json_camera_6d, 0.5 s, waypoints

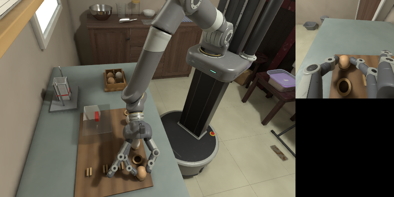R -26 258 633, 11 97 -20, -98 6 -20, 29, tips 0 -28 175, 30 111 168, 0 24 178, -30 110 169. Base. Camera 676, 7 -74 -67
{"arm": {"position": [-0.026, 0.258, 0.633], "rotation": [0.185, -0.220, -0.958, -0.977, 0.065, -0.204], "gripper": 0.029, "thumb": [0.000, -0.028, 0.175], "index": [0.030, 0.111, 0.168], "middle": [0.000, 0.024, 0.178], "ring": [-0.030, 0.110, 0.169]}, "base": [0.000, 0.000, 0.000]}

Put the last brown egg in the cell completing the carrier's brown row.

{"arm": {"position": [-0.024, 0.238, 0.616], "rotation": [0.185, -0.220, -0.958, -0.977, 0.065, -0.204], "gripper": 0.014, "thumb": [0.000, -0.021, 0.173], "index": [0.030, 0.104, 0.172], "middle": [0.000, 0.013, 0.174], "ring": [-0.030, 0.109, 0.169]}, "base": [0.001, 0.000, 0.000]}
